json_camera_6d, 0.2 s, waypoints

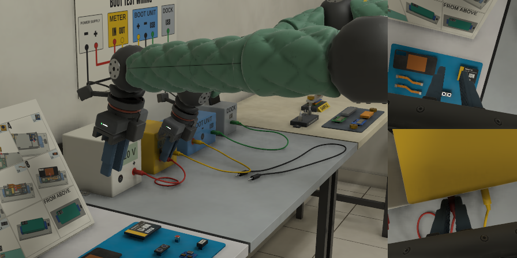R -74 71 1730, -36 83 44, 49 -23 84, 10. L -162 75 1274, -23 89 38, 49 -23 84, 26. Base. Camera 1349, 1 -96 -27
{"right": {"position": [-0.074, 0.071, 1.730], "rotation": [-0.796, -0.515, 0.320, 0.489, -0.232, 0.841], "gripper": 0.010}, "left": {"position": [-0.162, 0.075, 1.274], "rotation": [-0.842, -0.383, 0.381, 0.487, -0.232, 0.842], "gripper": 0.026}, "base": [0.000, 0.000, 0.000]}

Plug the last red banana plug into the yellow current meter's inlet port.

{"right": {"position": [-0.081, 0.071, 1.733], "rotation": [-0.792, -0.523, 0.315, 0.487, -0.230, 0.843], "gripper": 0.000}, "left": {"position": [-0.162, 0.075, 1.274], "rotation": [-0.841, -0.383, 0.381, 0.487, -0.230, 0.843], "gripper": 0.026}, "base": [0.000, 0.000, 0.000]}
